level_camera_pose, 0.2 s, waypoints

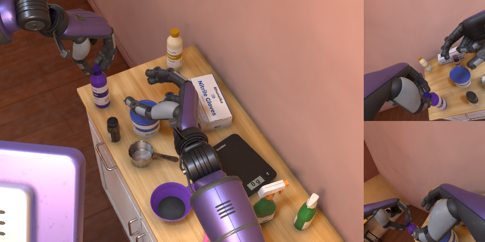R -90 1162 964, -81 25 53, 54 0 84, 84, tips 26 27 217, 41 137 220, 11 137 219, -17 70 116, -37 69 104. L -247 1197 1087, -3 100 0, -72 -2 -69, 18, tips 26 -59 217, 42 -104 219, 11 -102 218, -18 -75 98, -39 -73 89. Camera 1388, 2 81 59, 100 -2 0
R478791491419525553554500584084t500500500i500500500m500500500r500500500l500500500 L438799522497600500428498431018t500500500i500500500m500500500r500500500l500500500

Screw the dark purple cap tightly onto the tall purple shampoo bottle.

R477791491419526552554500584085i501500499l501499499 L438800522500600500405500470004t501490498i499506498m500503499r499500500l501500500
